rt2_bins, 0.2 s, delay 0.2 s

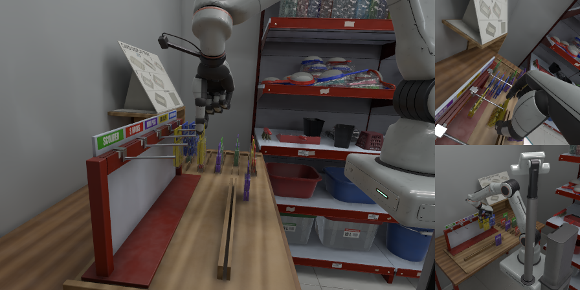R 631 -54 243, 6 0 -100, 0 -100 0, 42, tips 21 23 177, 21 109 178, 9 64 89, -14 61 79, -31 59 72. Base. Camera 518 644 356, 9 -97 -24, -99 -10 4

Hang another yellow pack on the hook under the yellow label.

0 144 128 126 128 128 128 204 128 128 128 128 128 128 128 128 128 128 128 128 128 128 128 128 128 128
